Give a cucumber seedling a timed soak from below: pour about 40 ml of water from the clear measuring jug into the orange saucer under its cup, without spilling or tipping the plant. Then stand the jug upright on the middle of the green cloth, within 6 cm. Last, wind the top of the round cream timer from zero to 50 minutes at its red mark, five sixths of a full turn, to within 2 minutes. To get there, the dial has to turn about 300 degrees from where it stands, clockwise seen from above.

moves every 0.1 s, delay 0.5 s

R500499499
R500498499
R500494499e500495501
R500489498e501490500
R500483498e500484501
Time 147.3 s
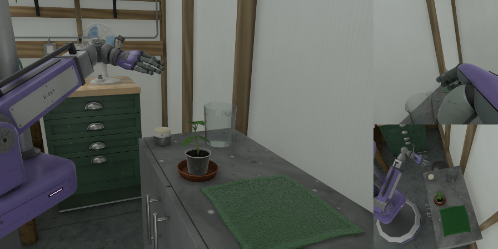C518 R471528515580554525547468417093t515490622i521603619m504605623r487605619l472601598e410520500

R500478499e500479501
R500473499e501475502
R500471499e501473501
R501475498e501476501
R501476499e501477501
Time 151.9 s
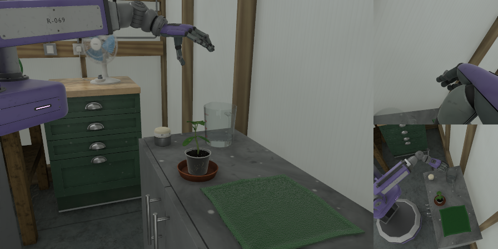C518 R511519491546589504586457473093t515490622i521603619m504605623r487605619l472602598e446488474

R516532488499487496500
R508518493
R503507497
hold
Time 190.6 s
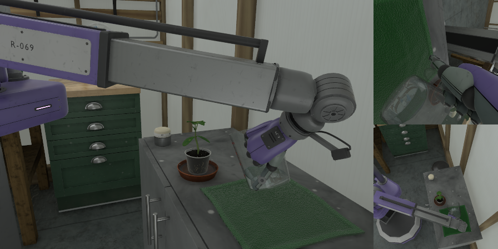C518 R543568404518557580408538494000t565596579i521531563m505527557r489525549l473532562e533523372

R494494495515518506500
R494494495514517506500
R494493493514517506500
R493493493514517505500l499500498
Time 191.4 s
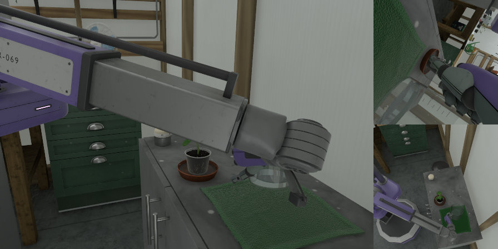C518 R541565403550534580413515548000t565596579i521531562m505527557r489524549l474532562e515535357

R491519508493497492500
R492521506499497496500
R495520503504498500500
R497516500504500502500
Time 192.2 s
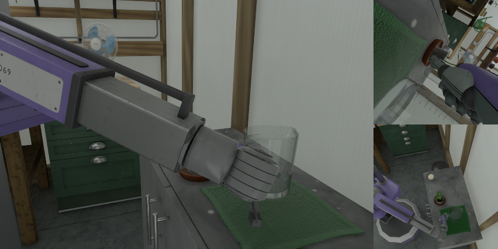C518 R536571403567524571426515565000t564596579i521530562m505527557r489524549l474532562e501544358

hold
Rl499500498
hold
hold
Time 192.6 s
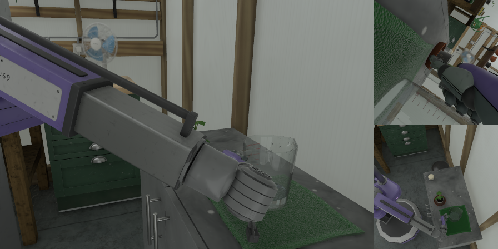C518 R536576403566523571425512566000t564596579i521530562m505527557r489524549l474532562e501549357

hold
hold
hold
R498500499499500499500
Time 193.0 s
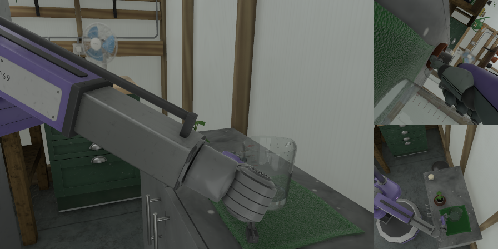C518 R535576403566523571425512565000t564596579i521530562m505527557r489524549l474532562e501548358

R498502499498499499500
hold
R499500500l499500498
hold
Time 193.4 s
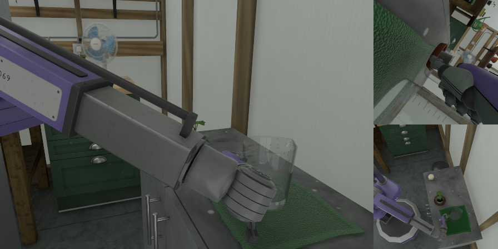C518 R535576403566523571425512565000t564596579i521530562m505527557r489524549l474532562e501548358

Rl499500498
hold
Ri500501502m500501503r500500504l499501503
Ri500512527m500511532r500508532l498512522
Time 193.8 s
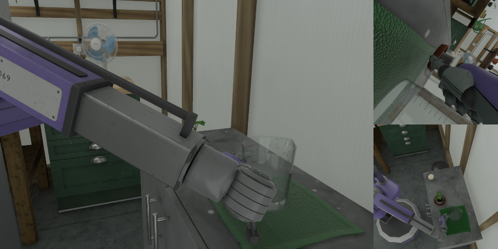C518 R535577403566524571425514565000t564596579i521530562m505527557r489524549l474532561e501548358

R499499499i501541545m499539554r499532555l495535534
Ri502551539m499559548r497557552l494542528
Ri502541520m499551527r497553529l495531513
Ri501522504m500526507r498534508
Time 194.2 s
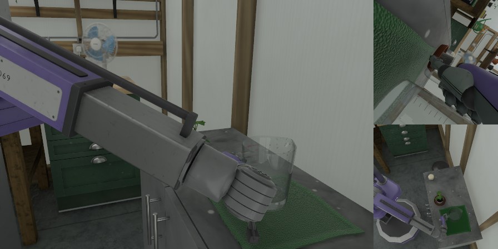C518 R535577403566524571425514565000t564596579i521530562m505527557r489524549l474531561e501548358

R499499500i501510501m500513501l499505500
hold
Ri500503500
R498499499
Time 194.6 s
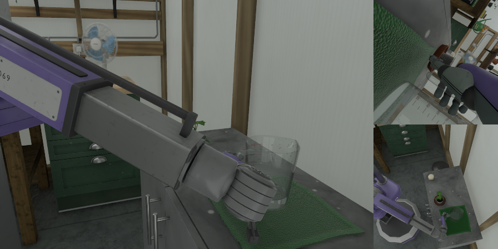C518 R535577403566524571425514565000t564596580i522573608m504572613r488565608l469568595e501548358

R498498498
R497498497
R497497497
R496497497
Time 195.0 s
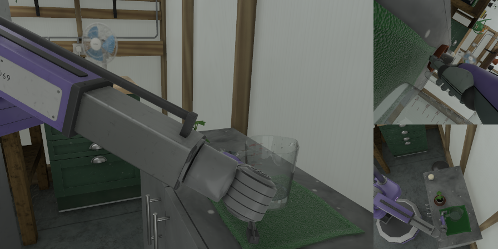C518 R535577403566524571425514565000t564596580i524588610m504592616r486587611l467576596e501548358

R496496496
R495496495
R495495494
R494495494
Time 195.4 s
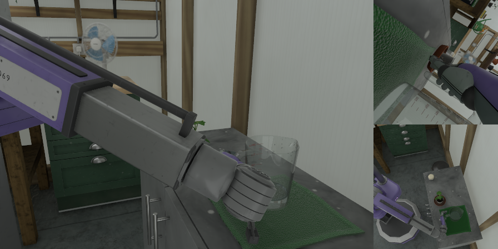C518 R535577402566524571425514565000t564596580i523589609m504593616r486587611l467576596e500548357

R494495493
R494495494
R495496494
R496496496
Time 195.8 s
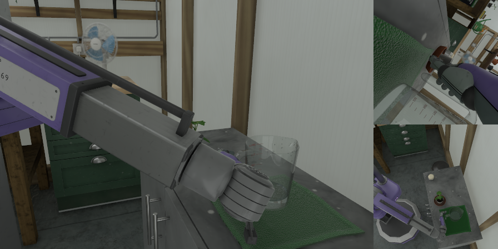C518 R533576401566524571425514565000t564596580i523589609m504593616r486587611l467576596e499547356

R497497497
hold
hold
hold
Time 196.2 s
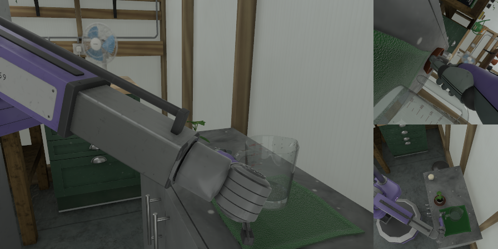C518 R531574398566524571425514565000t564596580i523589609m504593616r486587611l467576596e497546354

R495485498
R490469497498499499500
R483454503492495497500
R478449513487490495500
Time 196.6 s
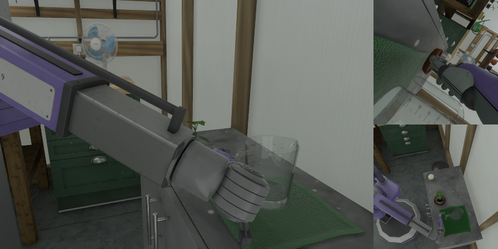C518 R531574398566524571425514565000t564596580i523589609m504593616r486587611l467576596e497545354

R478449523484484491500
R481453528484480488500
R487460531485476485500
R491465532486474483500
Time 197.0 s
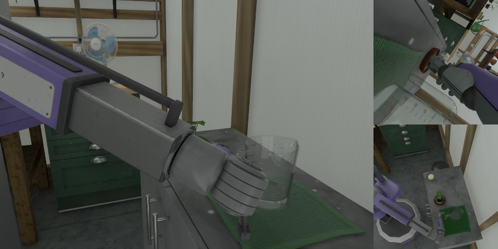C518 R528567397565525571425516564000t564596580i523589609m504593616r486587611l467576596e494536354

R496470533488473482500
R498474534489473481500
R501478534489474481500
R502481534489474480500
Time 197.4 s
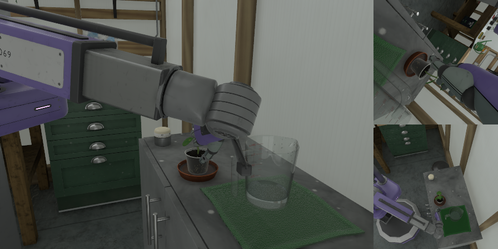C518 R521549406553533578417537541000t564596580i523589609m504593616r486587611l467576596e493513367

R502485535489474479500
R502488536489475478500
R502490536488475478500
R503491534488476478500
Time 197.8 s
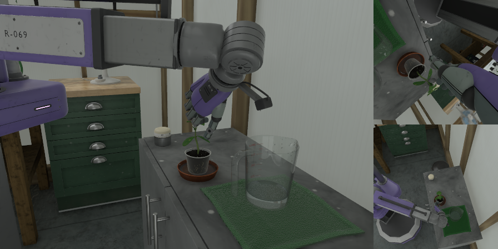C518 R519539419532537587420560504000t564596580i523589609m504593616r486587611l467576596e498498382

R502493534488475478500
R501495535488475479500
R499497535488475479500
R498498535488475479500
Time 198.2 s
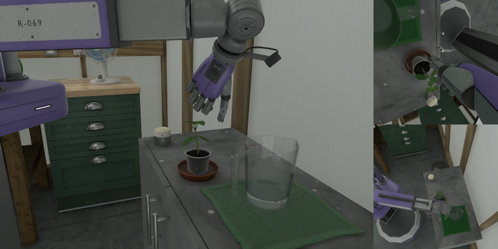C518 R519534432514545588444577470000t564596580i523589609m504593616r486587611l467576596e500488401

R495499535487475480500
R494501535487474481500
R492503535486474481500
R490505534486473482500
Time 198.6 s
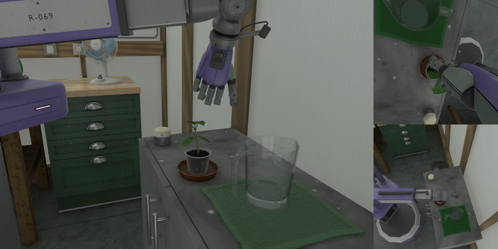C518 R520532445499557582481580443000t564596580i523589609m504593616r486587611l467576596e496483419

R487507534486473483500
R486509533486472484500
R484511530486473485500
R483513529485472486500
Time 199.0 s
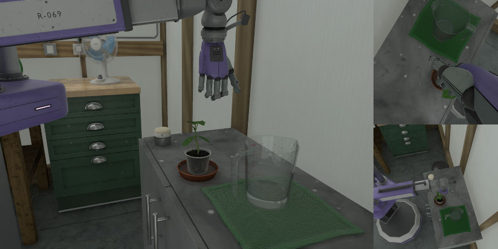C518 R519533459490572569522569431000t564596580i523589609m504593616r486587611l467576596e489481437

R481515527484472487500
R479517526484471488500
R478519524483471489500
R477520522483472490500
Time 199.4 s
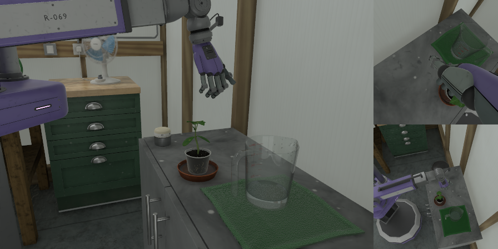C518 R514537471486586548560547435000t564596580i523589609m504593616r486587611l467576596e478484453

R476521521482472491500
R475521521482471492500
R474521520482471492500
R473520519482472492500
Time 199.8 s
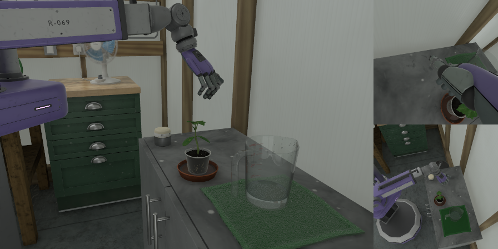C518 R507543480487596523587522456000t564596580i523589609m504593616r486587611l467576596e466491464

R472521519482472492500
R472520519482472492500
R472521518481471492500
R471521518481472493500
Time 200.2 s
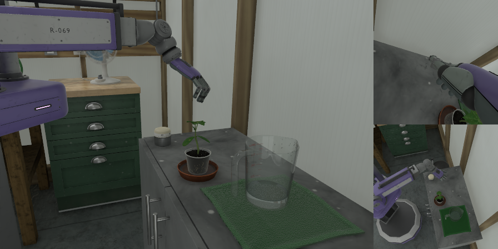C518 R499551488495600496599504488000t564596580i523589609m504593616r486587611l467576596e453500473

R472520517481473493500
R473519516482474493500
R477516512486478494500
R483512508490484496500
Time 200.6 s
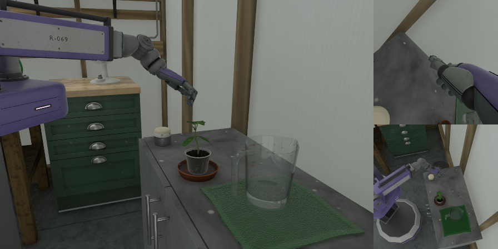C518 R489559495512595472597495525000t564596580i523589609m504593616r486587611l467576596e440509479

R490506504494491498500
hold
hold
hold
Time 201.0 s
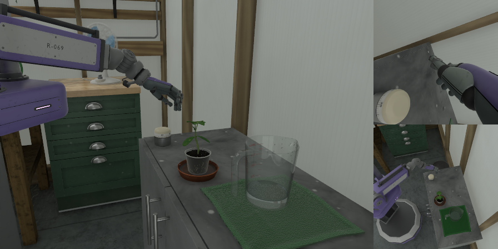C518 R480566501533584457581498558000t564596580i523589609m504593616r486587611l467576596e428518482

hold
hold
R501500498
hold
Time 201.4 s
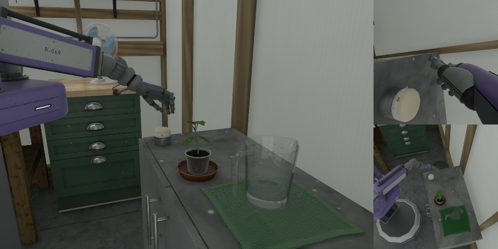C518 R476569503541580455574500567000t564596580i523589609m504593616r486587611l467576596e425520483

hold
hold
hold
Rt507491506i500502504m500500501r500499500
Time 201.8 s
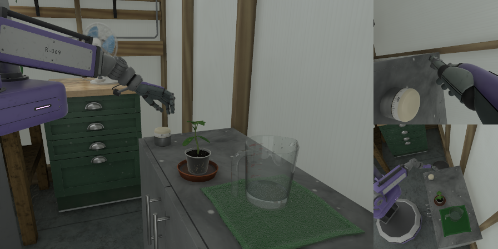C518 R477569503540580455574500567000t564596580i523589609m504593616r486587611l467576596e426520483

Rt511463524i500507508m501504503r500487499l501496500
Rt494434538i501516507m501508505r502467492l503485499
Rt458415536i501513505m501507505r503457480l509466487
Rt445431519i500503503m501507504r504461471l512463479
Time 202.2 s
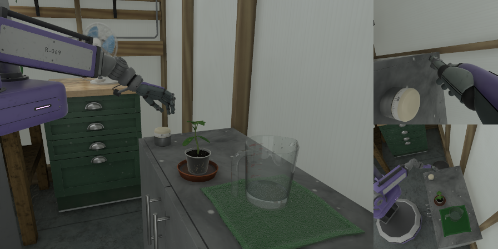C518 R477569502540580455574500567000t564596580i523589609m504593616r486587611l467576596e426520483

Rt456460504i500498502m501505502r503479480l515476479
Rt482482497i500499500r502492490l509492489
Rt493492497r501496494l504497494
R501500499t496498498i500499500m500497500l501499496
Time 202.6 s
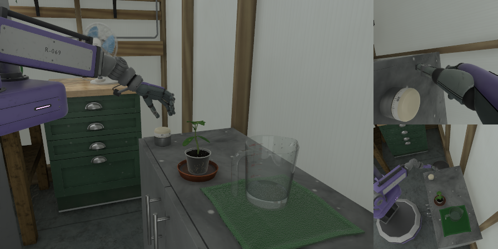C518 R477569502540580455574500567038t569547612i524601618m505599620r488563607l468566596e426520483

R501504498t497504499i500496501m500494500
R500510496t498508500i500493502
R499516494t499505500i500493502m500494500r500500499
R500519494t500504500m500494500
